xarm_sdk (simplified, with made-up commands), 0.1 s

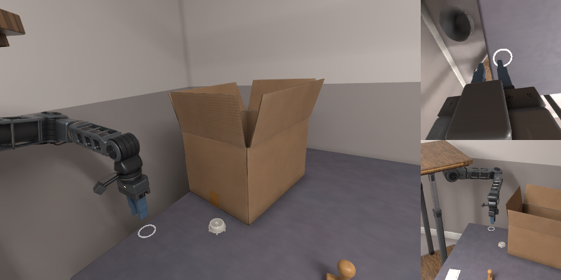R 497 -367 807, 0 -1 -100, -69 -72 1, 29. Camera -65 -559 1219, 94 -9 -33, -12 -99 -8
arm.set_servo_cartesian([497.5, -367.1, 806.7, 179.5, -0.1, -43.5])
arm.set_gripper_position(265)

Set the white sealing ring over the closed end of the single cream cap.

arm.set_servo_cartesian([497.1, -367.4, 789.2, 179.9, -0.3, -44.8])
